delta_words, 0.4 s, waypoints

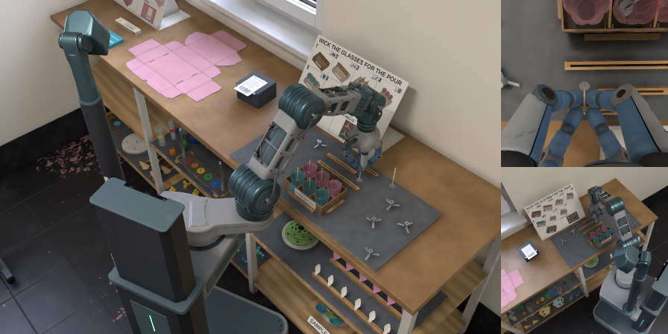R 315 1298 1318, 0 100 0, 9 0 100, 13, tips 0 -16 158, 16 0 158, 0 16 157, -16 0 157. Base. Camera 1385, -3 70 71, 100 4 0

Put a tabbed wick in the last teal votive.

R down 2 tipaway 0 close 9t500505500i495500500m500495500r505500500 B500500500
